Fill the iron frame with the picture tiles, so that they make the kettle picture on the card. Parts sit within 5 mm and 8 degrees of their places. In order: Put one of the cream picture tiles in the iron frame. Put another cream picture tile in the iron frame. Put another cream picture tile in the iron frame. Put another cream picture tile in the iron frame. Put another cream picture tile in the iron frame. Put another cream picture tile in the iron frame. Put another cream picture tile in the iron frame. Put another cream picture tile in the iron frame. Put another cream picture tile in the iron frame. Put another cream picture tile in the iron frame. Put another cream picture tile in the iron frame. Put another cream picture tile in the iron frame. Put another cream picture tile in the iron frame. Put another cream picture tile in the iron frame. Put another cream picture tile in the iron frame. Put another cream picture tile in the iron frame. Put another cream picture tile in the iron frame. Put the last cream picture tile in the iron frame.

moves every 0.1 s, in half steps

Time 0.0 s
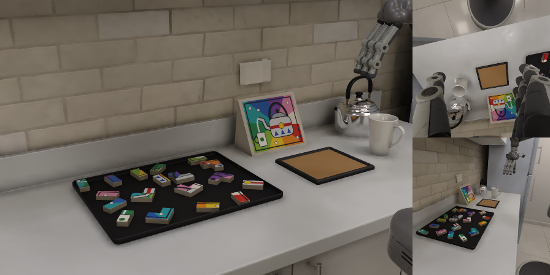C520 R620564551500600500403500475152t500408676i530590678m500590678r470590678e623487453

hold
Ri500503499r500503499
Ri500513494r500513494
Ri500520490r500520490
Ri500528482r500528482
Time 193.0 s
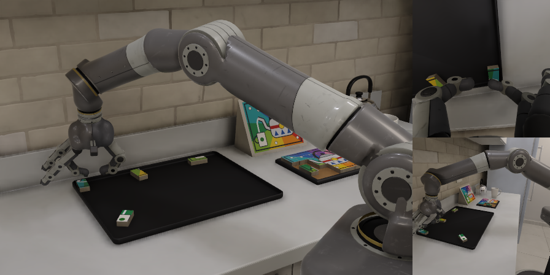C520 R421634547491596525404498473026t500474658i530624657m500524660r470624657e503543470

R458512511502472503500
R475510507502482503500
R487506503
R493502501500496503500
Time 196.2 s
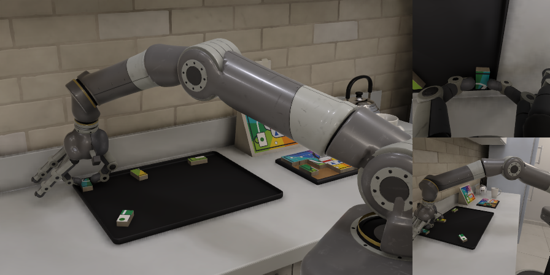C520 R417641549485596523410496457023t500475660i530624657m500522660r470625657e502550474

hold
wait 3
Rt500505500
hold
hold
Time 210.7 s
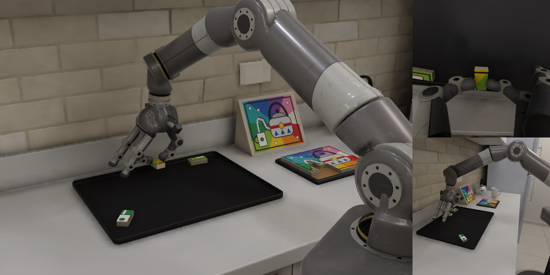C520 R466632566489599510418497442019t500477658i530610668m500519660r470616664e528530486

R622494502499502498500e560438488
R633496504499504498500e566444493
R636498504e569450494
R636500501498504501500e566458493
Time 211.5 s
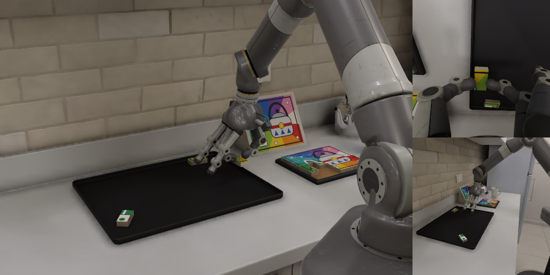C520 R525632567489599510416496447019t500477658i530610668m500519660r470616664e557510482

R636500504500504500500
R636498504500504500500
R635500502499504498500
R633502504499504498500
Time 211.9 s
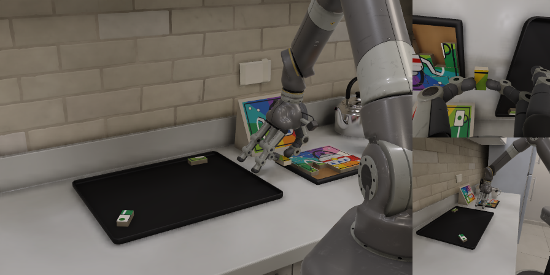C520 R555632568490599510414496449019t500477658i530610668m500519660r470616664e571506481

R628506503
R619506502500504500500
R599508503
R578508502500502497500
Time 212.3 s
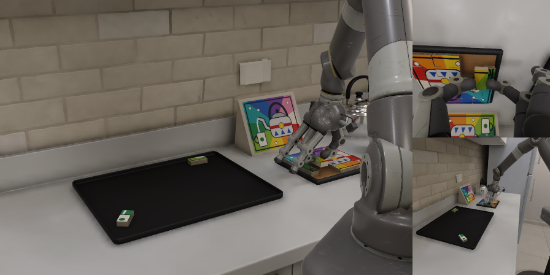C520 R580634568490599510413496451019t500477658i530610668m500519660r470616664e582507482

R554508500
R534506501
R521504501500502500500
R510502500
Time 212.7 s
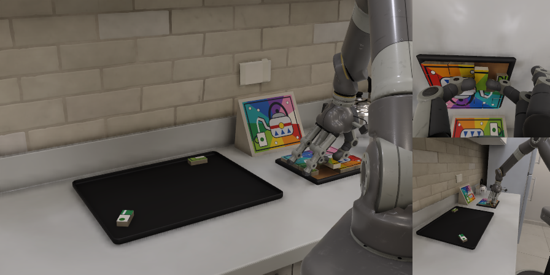C520 R587635569490599510413496452019t500477658i530610668m500519660r470616664e586508482

R503500500
hold
hold
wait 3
R498504497500498497500
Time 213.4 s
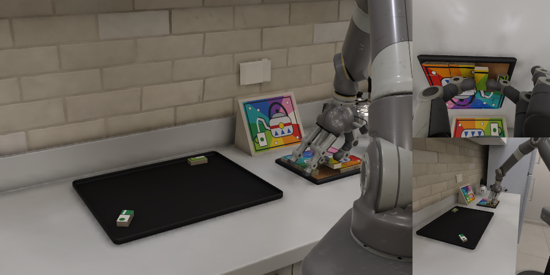C520 R587635569490599510413497452019t500477658i530610668m500519660r470616664e586508482

R496510495499498496500
R498512497
R500510500
R502510503
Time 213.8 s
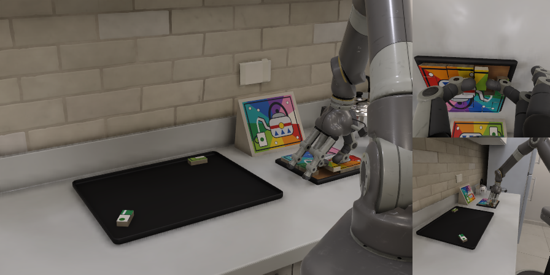C520 R587637568492599510413498451019t500477658i530610668m500519660r470616664e585508483

R502508503
R501508502
hold
R500502500
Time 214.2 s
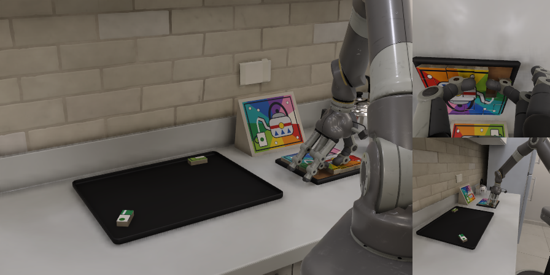C520 R587639569492599510413498451019t500477658i530610668m500519660r470616664e585509484

hold
hold
hold
Rm500499500
Rt500500499m500499500
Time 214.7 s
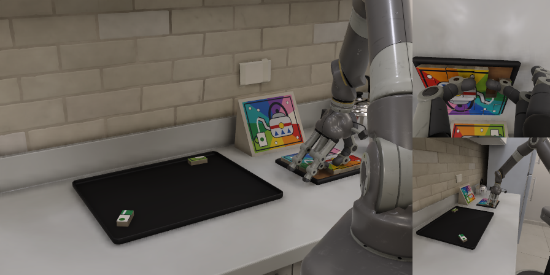C520 R587639569492599510413498451019t500477658i530610668m500520660r470616664e585509484

Rt500498500m500502500
Rt500496500m500503500
Ri500503498m500504500r500502498
Rt500498500i500509494r500505496
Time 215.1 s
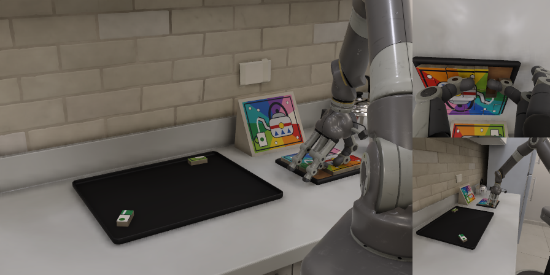C520 R587639569492599510413498451025t500474658i530611667m500522660r470617664e585509484

Ri500510493r500506495
hold
Ri500505496r500503498
Ri500505496r500503497
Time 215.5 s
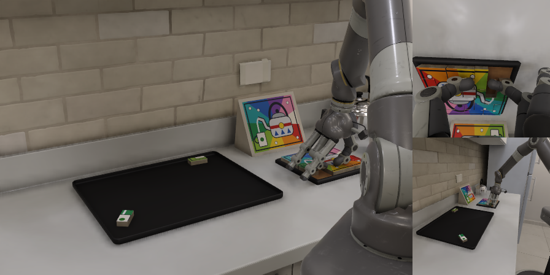C520 R587639569492599510413498451026t500474658i530621660m500523661r470622660e585509484

R500494500
R500486500i500502498
R495480497
R484476492500502500500i500501499
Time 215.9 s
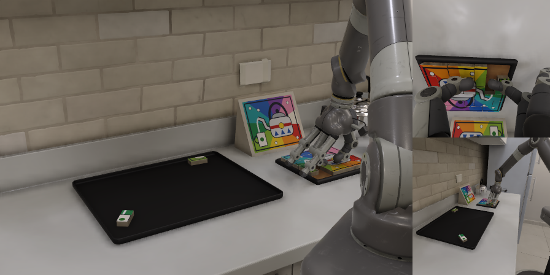C520 R586636568492599510413498451027t500474658i530622660m500523661r470624657e585508483

R466476483500504500500i500503497
R447480476499506498500
R424486463499510498500
R404490454497512500500i500504496
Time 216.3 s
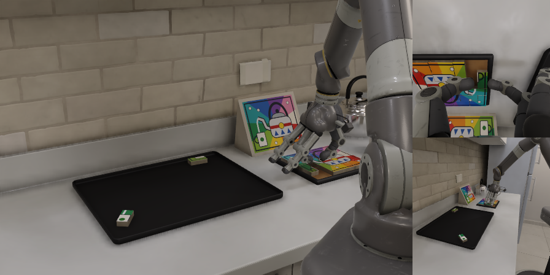C520 R573632562493599510410498457027t500474658i530622660m500523661r470624657e579503478

R391494446496514498500
R383498443496516498500
R377500439496516501500
R377500439496514501500
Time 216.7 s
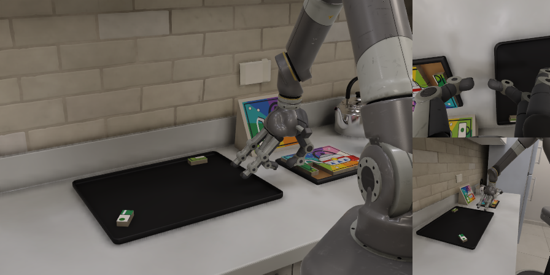C520 R546632549495600508405498468027t500474658i530622659m500523661r470624657e567499470

R380500440496514498500
R379500441496516498500
R379500441496516501500e444498475
R380500440496516501500
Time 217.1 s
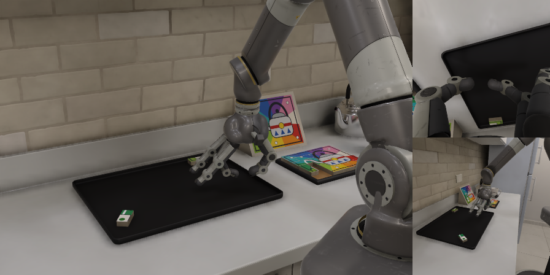C520 R520632536497600506402498480027t500474658i530622659m500523661r470624657e555498464

R380500440496516501500
R379500441496514501500
R379500441496514501500
R377500439497516502500
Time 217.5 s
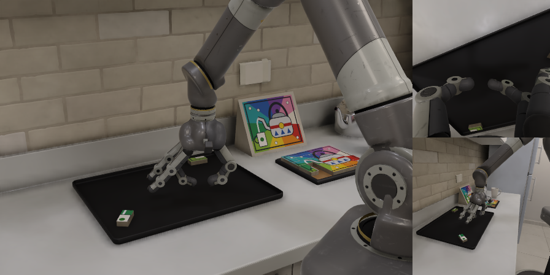C520 R493632522497600504400498492027t500474658i530622659m500523661r470624657e543499460

R377500439497516502500
R379502441497516502500
R384508444496514501500
R395512448496512501500
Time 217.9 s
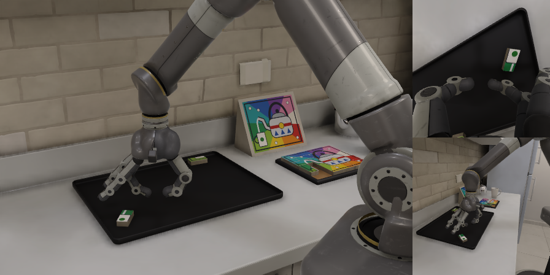C520 R466633509498600501400497504027t500474658i530622659m500523661r470624657e530504457

R412514457498510501500
R433512467500508503500
R452512475500506503500
R469512484498504501500
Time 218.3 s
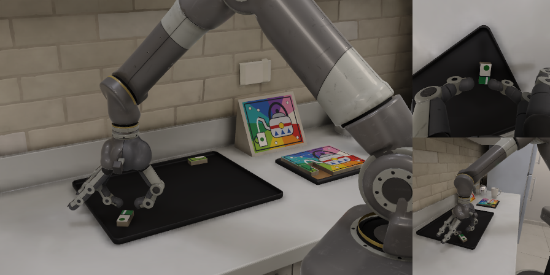C520 R452636502497600501401497510027t500474658i530622659m500523661r470624657e521510455

R481508492498502501500
R492504496
R497500500
hold
hold
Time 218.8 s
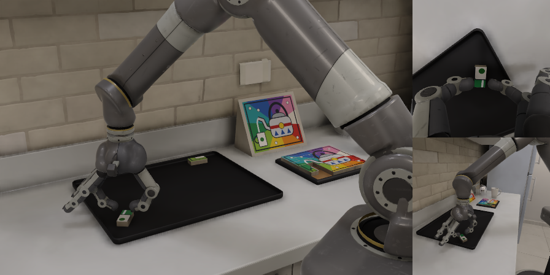C520 R451637501497600500401497510027t500474658i530622659m500523661r470624657e519511455

hold
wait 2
R501504502
R501510502
R501514502
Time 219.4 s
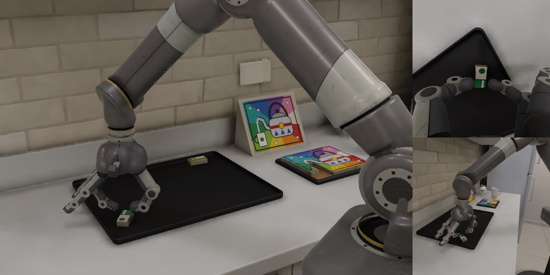C520 R451638502497600500401497510027t500474658i530622659m500523661r470624657e519511455

R500516500
R500514500
R500512500
hold
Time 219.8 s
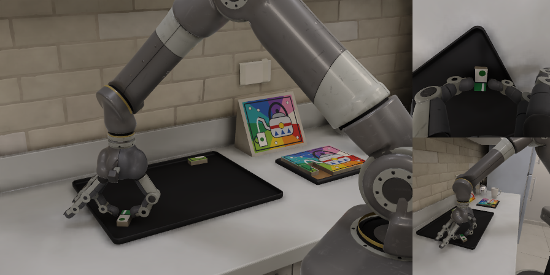C520 R451641502497600500401497510027t500474658i530622659m500523661r470624657e518513456

R500504500
hold
hold
hold
Rt500505500i500503497m500494500
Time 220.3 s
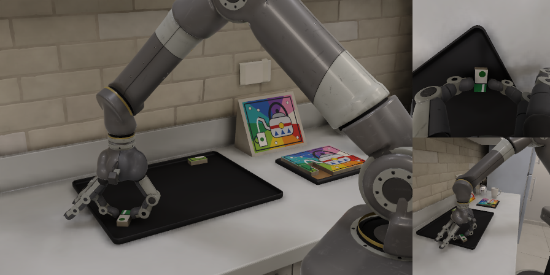C520 R451641502497600500401497510027t500474658i530622659m500523661r470624657e518513456

hold
Rt500505500
Rt500499500i500503497
Rt500500499i500502498m500496498r500498502
Ri500499501r500493506
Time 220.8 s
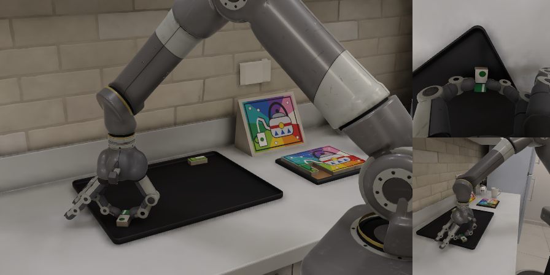C520 R451641502497600500401497510019t500476658i530621661m500519661r470624657e518513456

Rt500502499i500498502m500496498
R500498500i500498502r500492506
Rt500503499i500498502r500494505
R500496500i500498502r500494504
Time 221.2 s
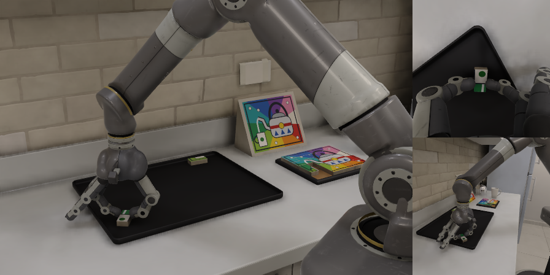C520 R451641502497600500401497510019t500476658i530618663m500518660r470616664e518513456

Ri500498501r500495503
R500496500r500498501
R500492500r500498501
R500486500
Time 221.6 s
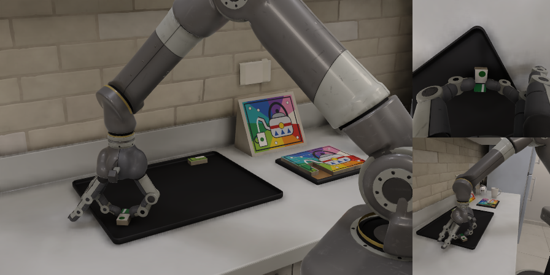C520 R451640502497600500401497510019t500476658i530611668m500518660r470611667e518512456

R507480502
R516472508
R532470518500496500500
R550476527500492500500
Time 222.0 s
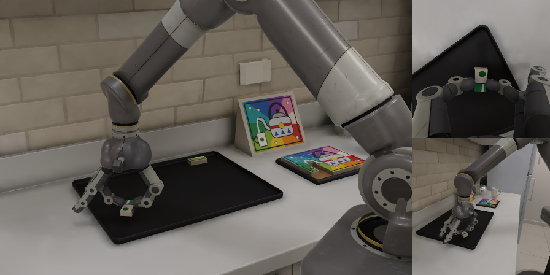C520 R454634504496600501400496509019t500476658i530610668m500518660r470610668e522509456

R568484538500490500500
R587488548500488500500
R602494557500486500500
R610498561499486498500
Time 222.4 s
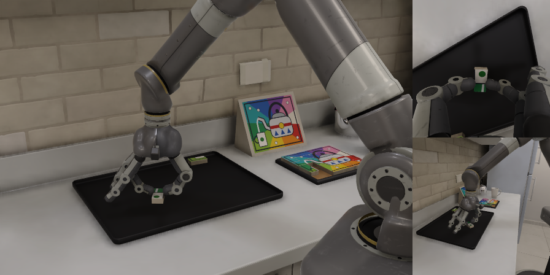C520 R473632514496600500400496500019t500476658i530610669m500518660r470610668e533504459

R613500561499486498500
R611500562500484500500
R613500561500484500500
R614500563500484497500
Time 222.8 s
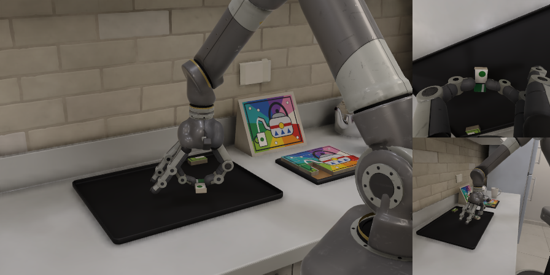C520 R498632527496600499401496488019t500476658i530610669m500518660r470610668e545501465

R614498563500484497500e537498521
R613500561500486500500
R613500561500486500500
R614500563502484499500
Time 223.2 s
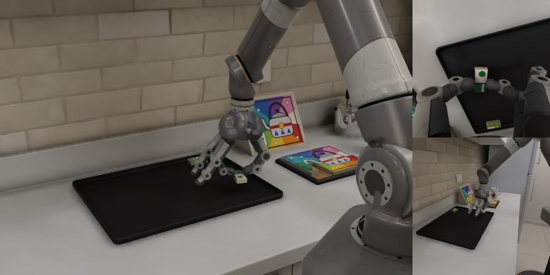C520 R523632541496600499403496476019t500476658i530610669m500518660r470610668e555501470

R611500562502484499500
R610500561499484498500
R613500561499484498500
R614502563502486499500
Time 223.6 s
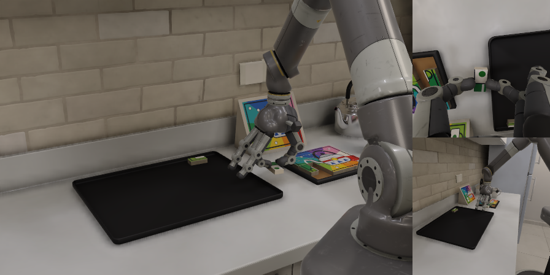C520 R548632555497600498407496464019t500476658i530610669m500518660r470610668e565504478

R607504558502486499500
R596506554502486499500
R582508545500490500500
R566508534500492500500
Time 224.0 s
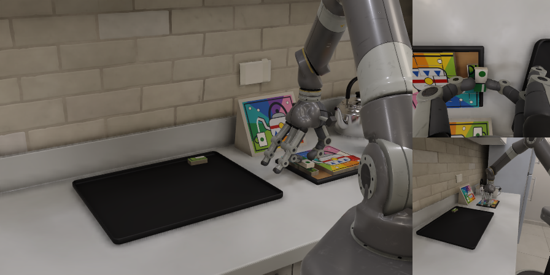C520 R569633567497600498411496455019t500476658i530610669m500518660r470610668e574510486

R546508525502494499500
R528506516502496499500
R515504509
R509502505
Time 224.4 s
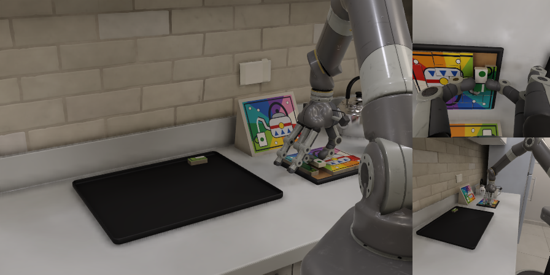C520 R577635571497600498413496451019t500476658i530610669m500518660r470610668e578513489

R504500502502500499500
hold
hold
R500500500
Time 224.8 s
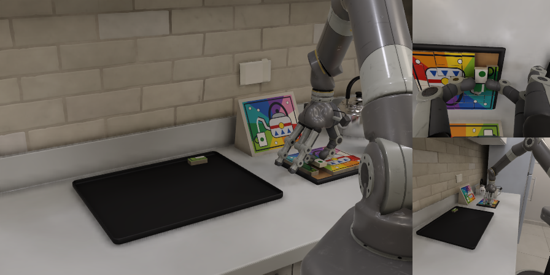C520 R577635571497600498413497451019t500476658i530610669m500518660r470610668e578513489

Rt500503498m500497499
hold
hold
R500504497
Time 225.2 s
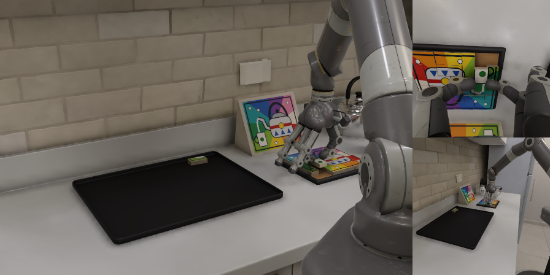C520 R577635571497600498413497451019t500477658i530610669m500519661r470610668e578513489

R500508497499498498500
R499510498
R498510501
R500512500
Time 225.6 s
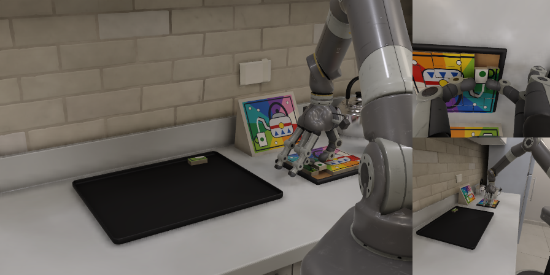C520 R577637571498600498413497451019t500477658i530610669m500519661r470610668e577514490

R500510500
R498508501
R498504501
hold
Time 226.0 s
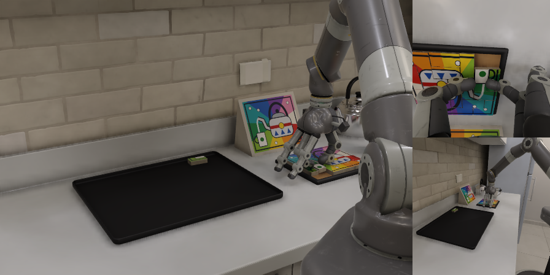C520 R577639571498600498413497451019t500477658i530610669m500519661r470610668e577515491

hold
Rt500502499i500505497m500497499
Rt500501500i500502499m500499500
Rt500499500i500499500m500501500
Rt500497500i500498501m500502500
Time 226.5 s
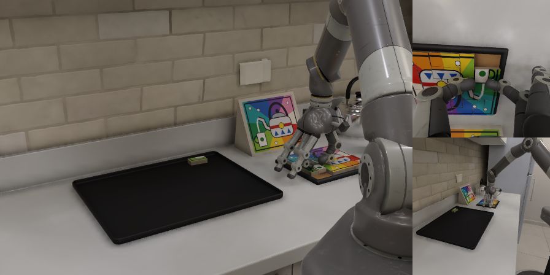C520 R577639571498600498413497451019t500476658i530611668m500519661r470610668e577515491

Rt500496500i500498502m500504500
Rt500489501i500506496m500512499r500507495
Rt500486504i500510492m500516502r500511492
Rt500489503i500511491r500511492
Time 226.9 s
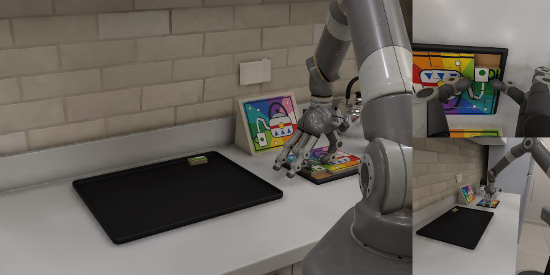C520 R577639571498600498413497451042t500467659i530616664m500531662r470617663e577515491

Ri500506495r500508493
Rt500495501i500509492r500505496
Rt500496501i500505496m500501500
Ri500505496
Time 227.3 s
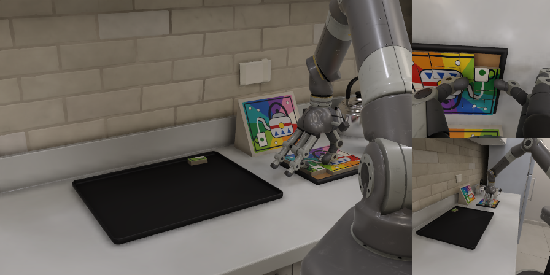C520 R577639571498600498413497451050t500462660i530622660m500536663r470624657e577514491

R502500499
R502494499t500497501
R500486500i500502498
R490478503t500499500
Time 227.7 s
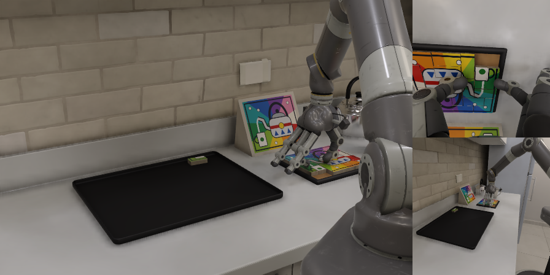C520 R577637571498600498413497451053t500460661i530623659m500536663r470624657e577514490

R474474506503502500500t500501500r500501499
R455478511i500503497
R434482514501502502500
R411490520502502503500
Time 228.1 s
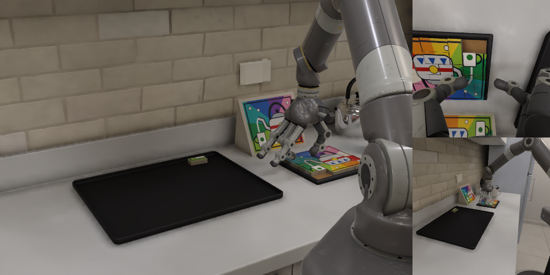C520 R565632574497600500412497452052t500461661i530622659m500536663r470625657e573513489

R392494525505502503500
R379496525505502503500
R373498527505504503500
R373500530505504503500
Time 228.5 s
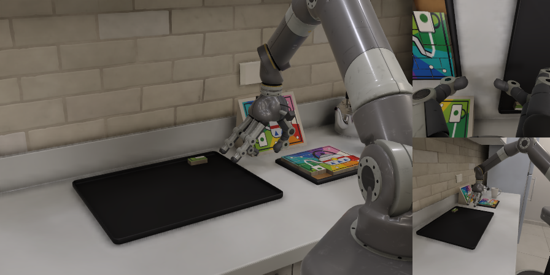C520 R539631580495600503411497454052t500461661i530622659m500536663r470625656e563517491

R373502530505504503500
R373502527508504504500
R376504527508502504500
R385508525507502505500
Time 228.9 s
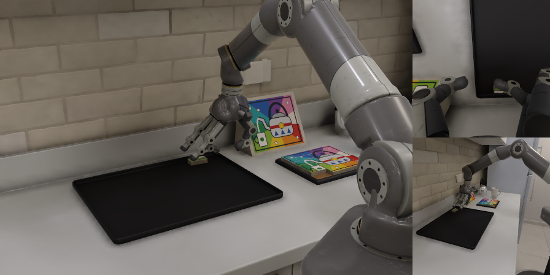C520 R511632586493599508410497456052t500461661i530622659m500536663r470625656e550525495

R398514523505502503500
R418514519505502503500
R437514514
R459512510504502502500
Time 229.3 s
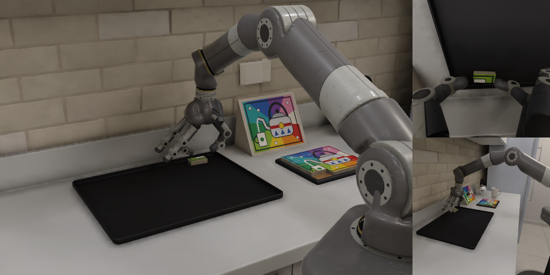C520 R494635590492599510409497458052t500461661i530622659m500536663r470625656e541536498

R475510507
R487504503
R494502502
hold
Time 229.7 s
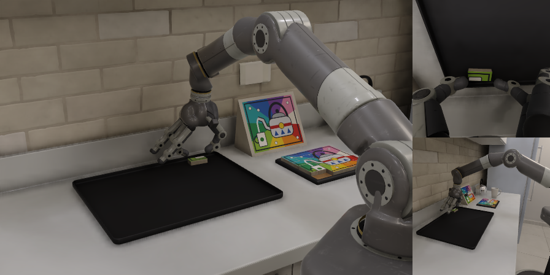C520 R491637591492599511409497458052t500461661i530622659m500536663r470625656e538538498

hold
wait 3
R503506500
R504510502
R502514503
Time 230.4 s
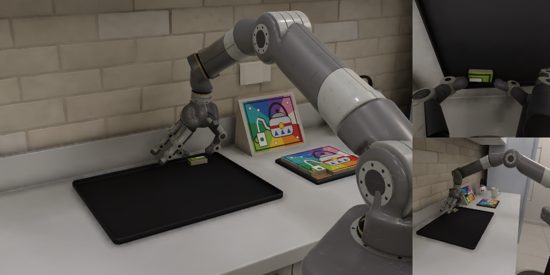C520 R491638591491599511409497458052t500461661i530622659m500536663r470625656e539539499

R500514500
R499514498
R500510500
R500506500
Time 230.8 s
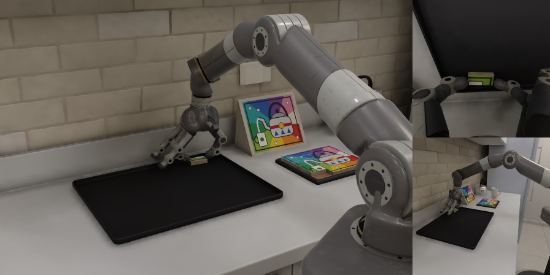C520 R491641591491599511409497458052t500461661i530622659m500536663r470625656e538540499

R500502500
hold
R500500500
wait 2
Rt500505497i500502498m500495497
hold
